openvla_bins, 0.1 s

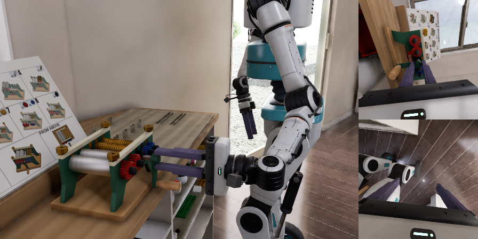R 360 73 1626, 24 97 4, 35 -12 93, 128. L -45 96 805, -94 -8 32, -1 -96 -29, 27. Base. Camera 1175, -2 -95 -30

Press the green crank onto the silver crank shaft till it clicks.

128 128 128 128 128 128 255 128 128 128 128 128 128 76 128 128 128
